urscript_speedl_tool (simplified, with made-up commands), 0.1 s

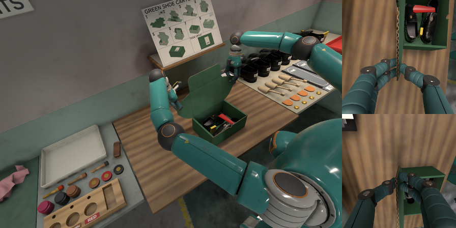R 279 606 863, -5 99 -11, 54 -6 -84, 0, tips 0 -8 145, 12 6 146, -12 7 146. L -42 606 660, 31 94 13, 53 -6 -85, 0, tips 0 8 145, 12 -7 146, -12 -6 146. Base. Camera 824, -10 70 71, 99 14 0

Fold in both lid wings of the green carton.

right: speedl(in_tool([-0.010, 0.051, -0.004, 0.05, -0.05, 0.60]), a=5)
right: rq_move(255)
right: set_thumb([0.000, 0.000, 0.000])
right: set_index([0.000, 0.000, 0.000])
right: set_middle([0.000, 0.000, 0.000])
left: speedl(in_tool([0.012, 0.056, -0.001, 0.13, 0.03, -0.70]), a=5)
left: rq_move(255)
left: set_thumb([0.000, 0.000, 0.000])
left: set_index([0.000, 0.000, 0.000])
left: set_middle([0.000, 0.000, 0.000])
set_base([0.000, 0.000, 0.00])
